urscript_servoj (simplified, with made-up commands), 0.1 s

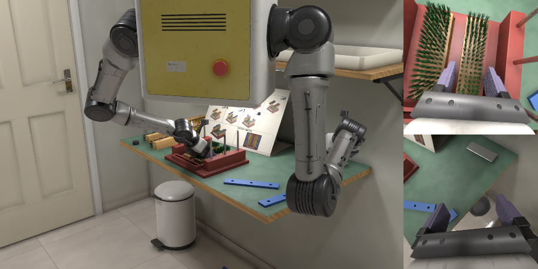R joints -17 4 15 123 35 -64 147, 397 -288 153, 72 26 -64, 35 -94 0, 94. L joints 27 45 -68 93 -161 30 38, 491 214 46, 59 -33 -74, -50 -87 0, 58. Torso joints 527. Base. Camera -930 -371 638, 87 37 -31, 38 -92 -3
right: servoj([-0.3002, 0.0785, 0.2560, 2.1405, 0.6028, -1.1092, 2.5692])
right: rq_move(0)
left: servoj([0.4750, 0.7856, -1.1936, 1.6308, -2.8174, 0.5189, 0.6592])
left: rq_move(97)
set_torso([0.527])
set_base([0.000, 0.000, 0.0000])

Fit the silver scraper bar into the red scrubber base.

right: servoj([-0.3011, 0.0779, 0.2556, 2.1399, 0.6027, -1.1078, 2.5684])
left: servoj([0.4590, 0.8054, -1.1620, 1.6747, -2.7983, 0.5460, 0.6357])
set_base([0.000, 0.000, 0.0001])
